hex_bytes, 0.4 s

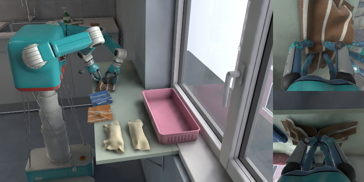R -258 725 1542, 39 92 5, 53 -27 80, 1, tips 0 -9 125, 9 0 125, 0 5 124, -6 0 123. L -190 748 1555, -37 93 -6, -54 -26 -80, 39, tips 0 26 123, 26 0 123, 0 -27 123, -29 0 123. Base. Camera 768, 0 47 88, 100 1 0

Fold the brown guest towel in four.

800800800800800800FFF8008008008008008008008008008008008008257E8804805808802C878007C18037C8800807800838806842800800800800800
